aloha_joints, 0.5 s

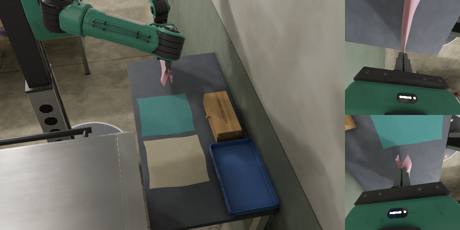R joints 81 30 -117 104 -108 62 -5, 515 -117 1005, 0 1 -100, -100 8 0, 2. L joints 84 23 -120 100 75 -60 -12, 529 84 1002, 1 1 -100, -100 8 -1, 2. Torso joints 900. Base. Camera 217 -1376 2126, 16 64 -75, 97 -25 0
[1.467, 0.403, -2.102, 1.741, 1.316, -1.039, -0.210, 0.02, 1.418, 0.526, -2.036, 1.819, -1.883, 1.077, -0.086, 0.02, 0.900, 0.000, 0.000, 0.000]

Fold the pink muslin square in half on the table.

[1.485, 0.412, -2.093, 1.762, 1.328, -1.055, -0.209, 0.00, 1.444, 0.528, -2.042, 1.831, -1.860, 1.080, -0.088, 0.00, 0.900, 0.000, 0.000, 0.000]
